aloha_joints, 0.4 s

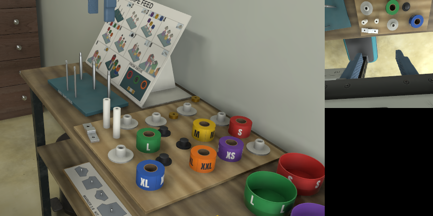R joints 42 6 117 0 58 -43, 362 -278 1145, -1 0 -100, 2 -100 0, 66. Torso joints 571. Camera 41 -984 1319, 51 73 -45, 84 -54 7
[0.741, 0.103, 2.034, -0.008, 1.007, -0.754, 0.60, 0.571]

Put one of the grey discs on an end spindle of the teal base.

[0.630, 0.253, 2.070, 0.000, 0.820, -0.667, 0.38, 0.571]
